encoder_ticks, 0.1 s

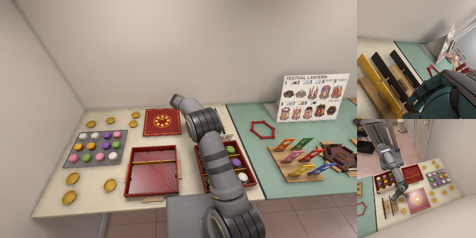R joints -16 52 -5 72 -45 66 113, 590 -9 102, 2 -13 -99, 21 -97 13, 14, tips 12 26 104, 18 52 106, 3 53 105. Torso joints 581. Base. Head -5 48. Camera 19 153 732, 67 -5 -74, -8 -100 0
1861,2639,1988,2863,1533,2798,3338,14,12,26,104,18,52,106,3,53,105,581,0,0,2048,1996,2589

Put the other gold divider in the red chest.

1915,2794,1983,2633,1583,2881,3318,14,12,26,104,18,53,106,3,53,105,581,0,0,2048,1994,2589
